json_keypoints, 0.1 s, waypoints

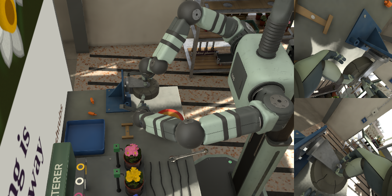R 472 -166 120, 1 0 -100, -16 -99 0, 10, tips 12 23 105, 12 55 105, 6 36 62, -8 34 55. L 485 -87 79, -16 -99 4, 0 4 100, 48, tips 13 -9 104, 20 -69 105, 6 -69 106, -8 -34 55. Base. Camera 524 860 1082, -4 -69 -72, -100 4 2
{"right": {"points": [470.3, -165.6, 240.4, 474.2, -150.8, 120.4, 469.5, -180.3, 120.4], "thumb": [12.4, 23.3, 104.5], "index": [12.4, 55.5, 105.2], "middle": [5.6, 36.1, 62.4], "ring": [-8.3, 34.1, 55.3]}, "left": {"points": [503.7, 31.0, 74.0, 485.2, -86.1, 112.3, 485.0, -88.7, 44.7], "thumb": [12.6, -9.0, 104.5], "index": [20.1, -69.2, 105.5], "middle": [5.6, -69.2, 105.6], "ring": [-8.3, -34.1, 55.0]}, "base": [0.0, 0.0, 0.000]}

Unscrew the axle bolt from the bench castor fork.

{"right": {"points": [470.8, -164.6, 240.5, 485.1, -156.8, 120.7, 459.6, -172.6, 120.4], "thumb": [12.7, 23.3, 104.7], "index": [12.9, 54.7, 105.3], "middle": [5.6, 36.2, 60.8], "ring": [-8.3, 34.2, 54.7]}, "left": {"points": [503.5, 31.5, 75.0, 485.2, -85.8, 112.9, 484.9, -88.1, 45.2], "thumb": [12.7, -9.6, 104.4], "index": [20.1, -68.7, 105.5], "middle": [5.5, -68.7, 105.6], "ring": [-8.2, -34.2, 54.3]}, "base": [-0.1, 0.2, 0.000]}
